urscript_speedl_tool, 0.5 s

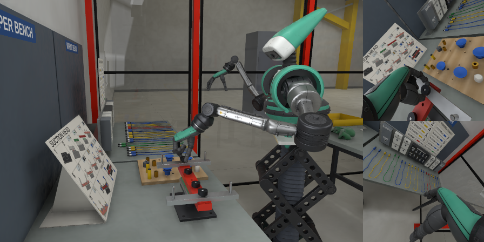R 240 159 1816, 0 100 0, -98 0 18, 96, tips 15 -12 123, 21 106 124, 4 106 125, -13 107 122, -28 104 102. L 11 350 994, -1 100 0, 95 1 -30, 2, tips 1 -35 124, 29 -60 126, 7 -45 74, -10 -41 66, -21 -40 60. Base. Camera 463, 0 20 98, 100 -1 0

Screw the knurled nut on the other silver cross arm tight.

speedl(in_tool([0.000, 0.000, 0.000, 0.00, 0.00, 0.00]), a=5) # right
rq_move(0) # right
set_thumb([0.000, 0.000, 0.000]) # right
set_index([0.000, 0.000, 0.000]) # right
set_middle([0.000, 0.000, 0.000]) # right
set_ring([0.000, 0.000, 0.000]) # right
set_little([0.000, 0.000, 0.000]) # right
speedl(in_tool([0.000, 0.000, 0.000, 0.00, 0.00, 0.00]), a=5) # left
rq_move(204) # left
set_thumb([0.016, 0.034, 0.002]) # left
set_index([-0.016, -0.032, 0.003]) # left
set_middle([0.000, 0.000, 0.000]) # left
set_ring([0.000, 0.000, 0.000]) # left
set_little([0.000, 0.000, 0.000]) # left
set_base([0.000, 0.000, 0.000])
